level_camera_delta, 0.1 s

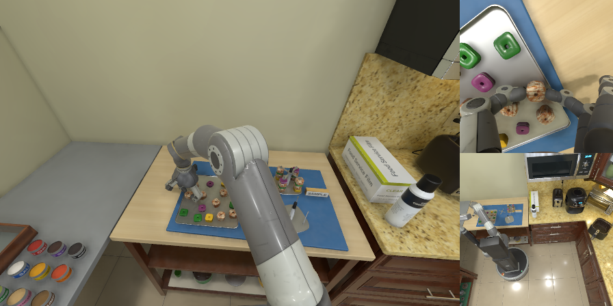R -194 723 587, -3 100 2, -79 -4 62, 31, tips 0 -29 158, 30 119 162, 0 25 160, -30 119 162. Base. Head -2 39. Camera 754, 0 63 78, 100 0 0

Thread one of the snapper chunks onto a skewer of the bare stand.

R509480497500500500484t500502499i500492506m500495498r500492506 B500500500
